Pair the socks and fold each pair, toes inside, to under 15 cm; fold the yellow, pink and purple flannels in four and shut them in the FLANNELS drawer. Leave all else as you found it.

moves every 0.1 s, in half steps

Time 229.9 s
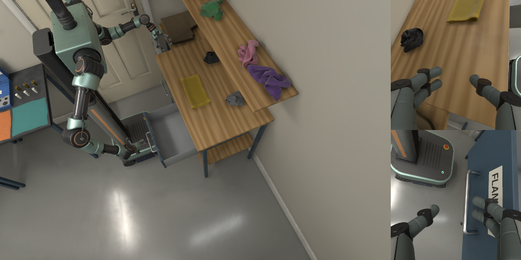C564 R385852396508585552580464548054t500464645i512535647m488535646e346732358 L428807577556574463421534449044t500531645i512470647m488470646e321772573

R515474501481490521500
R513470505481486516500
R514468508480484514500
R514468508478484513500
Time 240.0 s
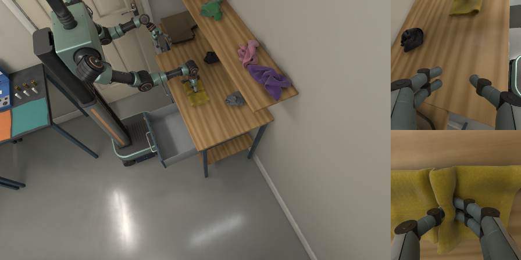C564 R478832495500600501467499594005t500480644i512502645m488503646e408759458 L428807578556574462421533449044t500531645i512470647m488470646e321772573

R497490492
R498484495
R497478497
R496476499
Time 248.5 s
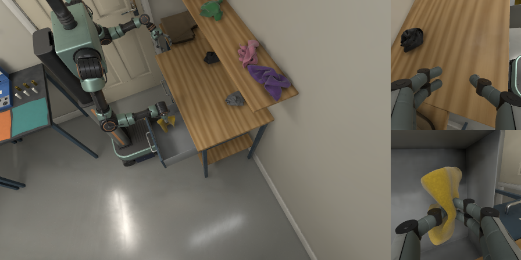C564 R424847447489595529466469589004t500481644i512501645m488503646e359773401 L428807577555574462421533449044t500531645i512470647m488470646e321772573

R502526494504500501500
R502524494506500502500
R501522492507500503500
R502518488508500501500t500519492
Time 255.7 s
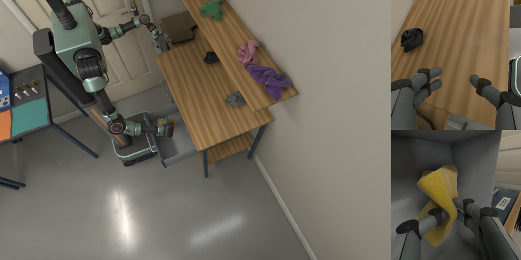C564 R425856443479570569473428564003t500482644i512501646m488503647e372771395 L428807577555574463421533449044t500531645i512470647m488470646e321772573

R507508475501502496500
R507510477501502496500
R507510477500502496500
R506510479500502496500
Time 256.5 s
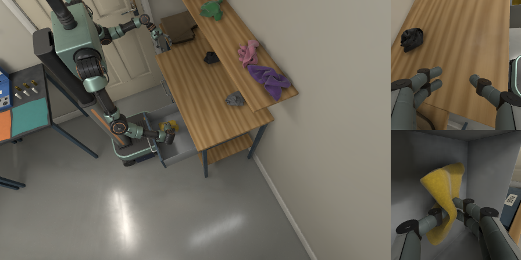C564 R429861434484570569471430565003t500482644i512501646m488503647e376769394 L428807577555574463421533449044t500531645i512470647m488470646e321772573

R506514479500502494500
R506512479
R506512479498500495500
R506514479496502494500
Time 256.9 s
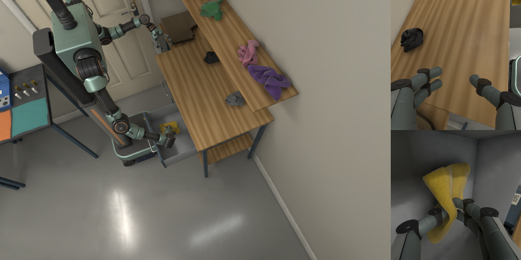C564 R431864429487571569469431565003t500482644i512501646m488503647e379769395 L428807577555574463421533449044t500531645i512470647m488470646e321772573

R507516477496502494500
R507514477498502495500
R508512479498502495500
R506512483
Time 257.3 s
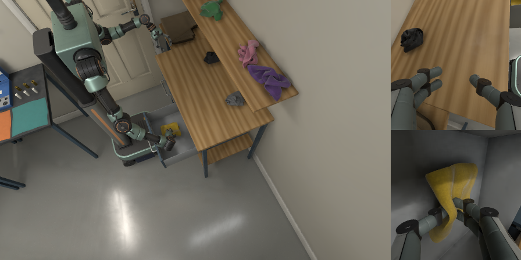C564 R433867424491573568467434567003t500482644i512501646m488503647e382769395 L428807577555574463421533449044t500531645i512470647m488470646e321772573

R503510486497500497500
R502508488498500495500
R502506488498502495500
R501502492
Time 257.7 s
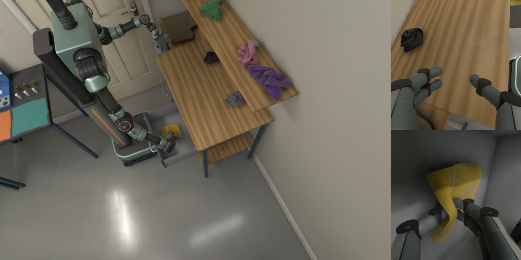C564 R434870422494574567466436569003t500482644i512501646m488503647e384768396 L428807577555574463421533449044t500531645i512470647m488470646e321772573

hold
R498500499
hold
hold
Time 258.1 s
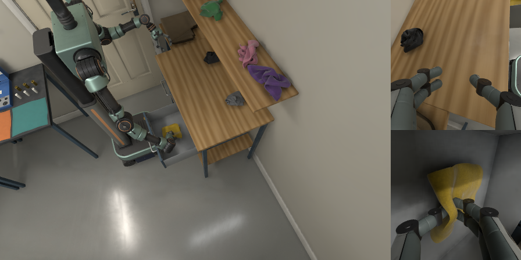C564 R434870421494575566466436569003t500482644i512501646m488503647e385768396 L428807577555574463421533449044t500531645i512470647m488470646e321772573

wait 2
Rt500513495i500493495m500491494
Rt500503499i500509499m500508498
Rt500495501i500517500m500516499
Rt500493502i500520501m500519500
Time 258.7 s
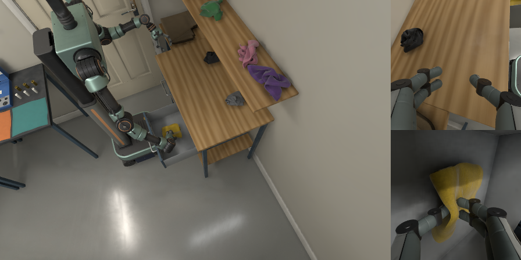C564 R434870421494575566466436569016t500480644i512513646m488513646e385768396 L428807577555574463421533449044t500531645i512470647m488470646e321772573

Rt500492502i500517501m500516500
Rt500497501i500508501m500508501
Ri500502500m500502500
hold
Rm500499500
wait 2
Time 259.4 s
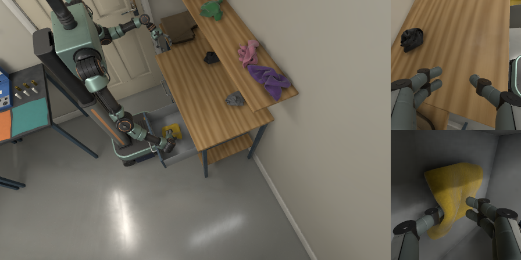C564 R434870421494575566466436569032t500475646i512524647m488524647e385768396 L428807577555574463421533449044t500531645i512470647m488470646e321772573

R502494490494500498500
R506492479488500498500
R507492475486500497500
R509490476487502495500
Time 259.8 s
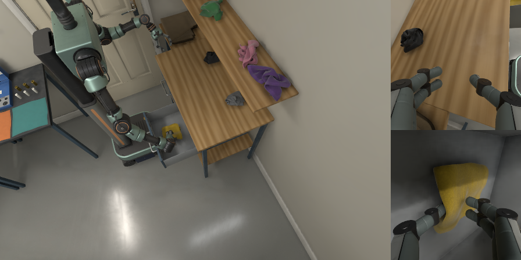C564 R435869417495580560465442574031t500475646i512524647m488523647e382768393 L428807577555574462421533449044t500531645i512470647m488470646e321772573

R510480480482502495500
R507472481479502494500
R508466484477502493500
R507464488477502493500
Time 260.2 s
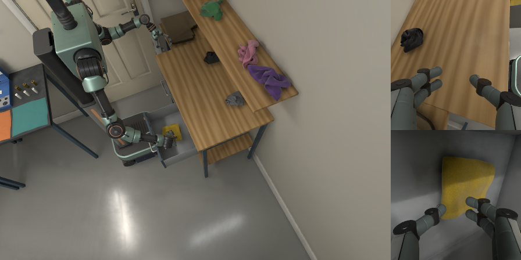C564 R438864413500588547464456582031t500475646i512524647m488523647e374765386 L428807577555574462421533449044t500531645i512470647m488470646e321772573

R507456494481504495500
R506448502487508495500
R503444508490510494500
R503444508490510494500
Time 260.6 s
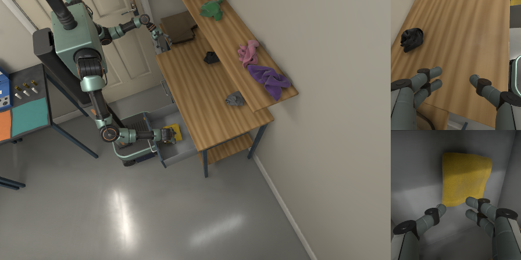C564 R439853413506592538467466588031t500475646i512524647m488523647e369760378 L428807577555574462421533449044t500531645i512470647m488470646e321772573

R503442510490508494500
R506440511492510493500
R514434518495510490500
R525426525499510487500
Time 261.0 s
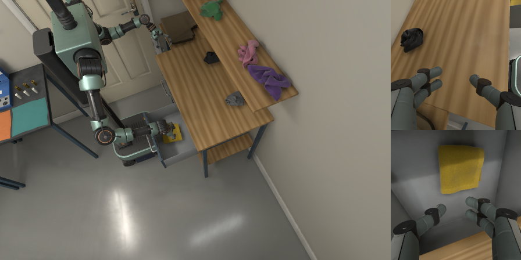C564 R442840416515594532472473592031t500475646i512524647m488523647e367753370 L428807577555574462421533449044t500531645i512470647m488470646e321772573

R532420529501510485500
R532422529501510485500
R533418532501510485500
R527426530501510487500
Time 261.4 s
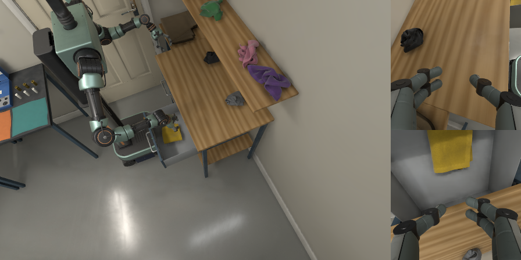C564 R449824422526592531476476594031t500475646i512524647m488523647e371744364 L428807577555574463421533449044t500531645i512470647m488470646e321772573

R518452520501506492500
hold
R500496500
hold
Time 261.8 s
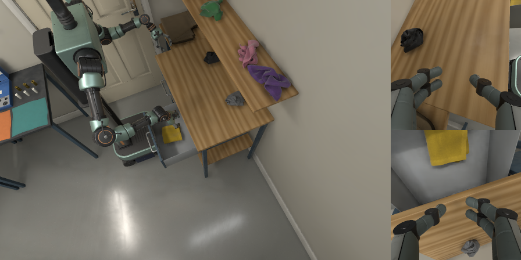C564 R451820424529591530477476594031t500475646i512524647m488523647e373741362 L428807577555574463421533449044t500531645i512470647m488470646e321772573

R496502500t500496500i500503500m500504500
R481522510495498509500t500494500i500506500m500506500
R465544519487496517500i500505500
R458554527483494521500
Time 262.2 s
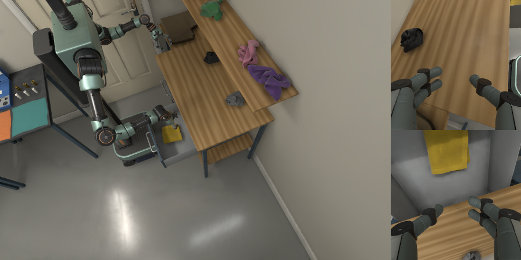C564 R446826426521594526477479595042t500470646i512529647m488529647e370750368 L428807577555574463421533449044t500531645i512470647m488470646e321772573

R455556528483494521500
R456556526485494522500
R456558526485494522500
R458556525485494522500
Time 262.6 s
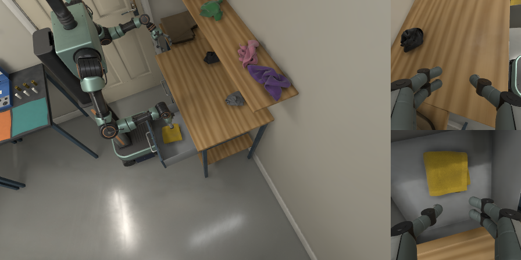C564 R437839432505599516475486596043t500469646i512529647m488529647e364766386 L428807577555574463421533449044t500531645i512470647m488470646e321772573

R458558525483494521500
R468558518487496512500
R476560512490498503500
R483560504493500497500
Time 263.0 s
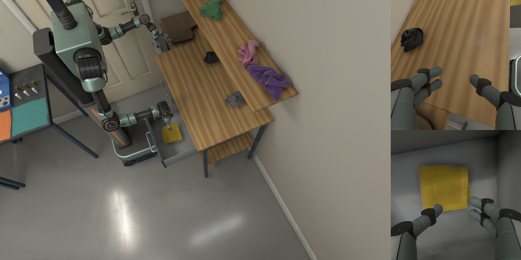C564 R431852435497600507474493596043t500469646i512529647m488529647e361774402 L428807577555574462421533449044t500531645i512470647m488470646e321772573

R485560505493500497500
R487560506493500497500
R487558506493500495500
R490536503
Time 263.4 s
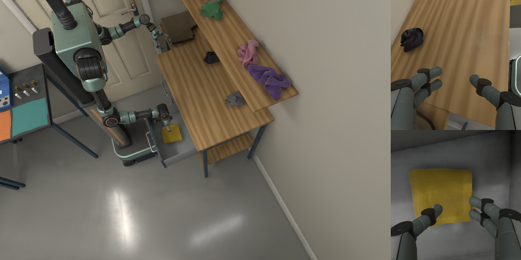C564 R428864436499600502473498596043t500469646i512529647m488529647e359776410 L428807577555574462421533449044t500531645i512470647m488470646e321772573

hold
hold
hold
R498508499
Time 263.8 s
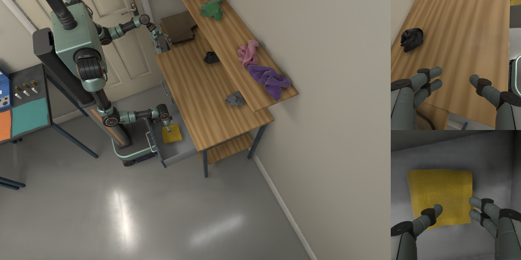C564 R428865436500600502474498596043t500469646i512529647m488529647e359776411 L428807577555574462421533449044t500531645i512470647m488470646e321772573

R498518499498500499500
R498522499
R498522499498500499500
R498522499
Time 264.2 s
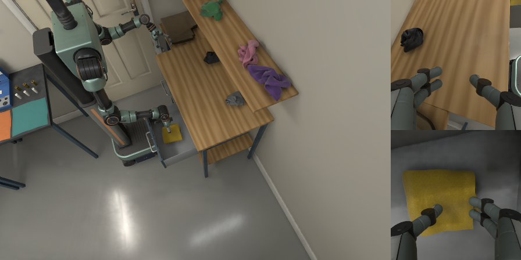C564 R428870436500600501474499596043t500469646i512529647m488529647e360777413 L428807577555574462421533449044t500531645i512470647m488470646e321772573

R498520499498500499500
R498518499
R500514500
R500510500
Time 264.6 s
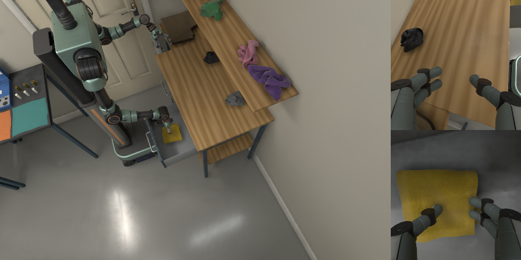C564 R428873436500600500474500596043t500469646i512529647m488529647e361777415 L428807577555574462421533449044t500531645i512470647m488470646e321772573

R498510499
R498512499
R498512499
hold
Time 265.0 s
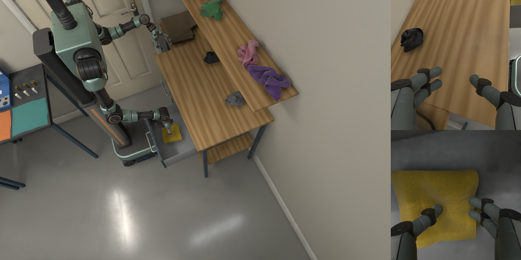C564 R428876436500600500473500596042t500470646i512529647m488529647e362778416 L428807577555574462421533449044t500531645i512470647m488470646e321772573

Rt500500499
Ri500501500
Rt500499500
Rt500503500i500496500m500496500
Rt500504500m500495500
Rt500504500i500495500m500495500
Rt500504500i500495500m500495500
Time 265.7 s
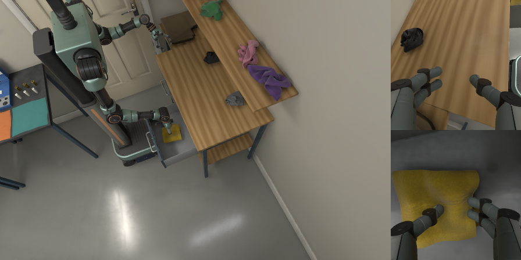C564 R428876436500600500474500596036t500472645i512526647m488526647e362778416 L428807577555574462421533449044t500531645i512470647m488470646e321772573

Rt500504500i500495500m500495500
Rt500504500i500495500m500495500
Rt500505500i500495500m500495500
Rt500505500i500495500m500495500
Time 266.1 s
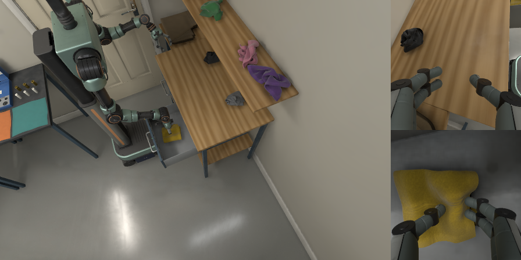C564 R428876436500600500474500596029t500475646i512522647m488521647e362778416 L428807577556574462421533449044t500531645i512470647m488470646e321772573

Rt500505500i500494500m500494500
Rt500506500i500494500m500494500
Rt500501499i500493499m500494499
Rt500501499i500493499m500493499
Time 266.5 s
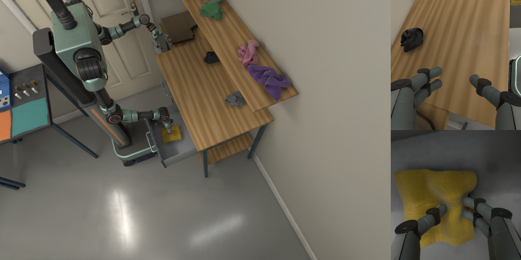C564 R428876436500600500474500596024t500476646i512518648m488517647e362778416 L428807577555574462421533449044t500531645i512470647m488470646e321772573

Ri500493499m500493499
Rt500501499i500493499m500493499
Ri500493499m500493499
Ri500493499m500493499
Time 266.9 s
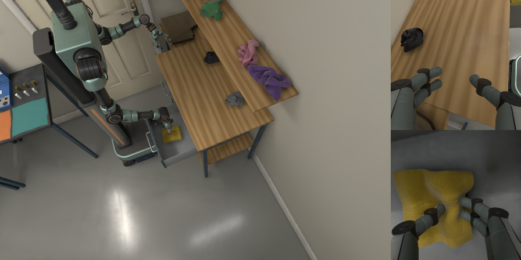C564 R428876436500600500474500596023t500473646i512514648m488513647e362778416 L428807578555574462421533449044t500531645i512470647m488470646e321772573

Rt500501500i500493499m500493499
Ri500493499m500493499
Ri500492499m500493499
Rt500502499i500492499m500492499
